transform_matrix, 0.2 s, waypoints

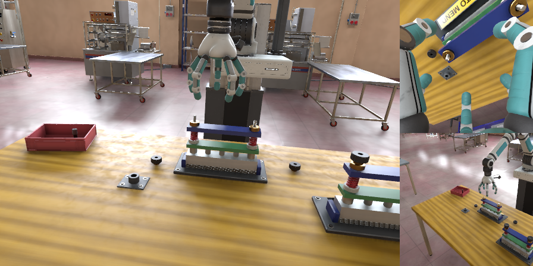R 600 -90 245, 0 0 -100, 100 -6 0, 119, tips 0 -71 147, 64 -21 147, 39 53 147, -39 53 147, -64 -21 147. Camera 1343 -81 411, -93 -6 -37, -8 100 4
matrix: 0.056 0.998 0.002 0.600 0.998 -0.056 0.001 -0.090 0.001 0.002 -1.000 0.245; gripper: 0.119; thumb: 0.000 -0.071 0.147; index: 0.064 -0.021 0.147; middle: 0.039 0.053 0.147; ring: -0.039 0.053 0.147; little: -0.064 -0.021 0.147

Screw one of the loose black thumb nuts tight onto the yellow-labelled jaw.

matrix: 0.056 0.998 -0.001 0.597 0.998 -0.056 0.000 -0.138 0.000 -0.001 -1.000 0.254; gripper: 0.101; thumb: 0.000 -0.063 0.147; index: 0.053 -0.017 0.147; middle: 0.032 0.044 0.147; ring: -0.032 0.044 0.147; little: -0.052 -0.017 0.147
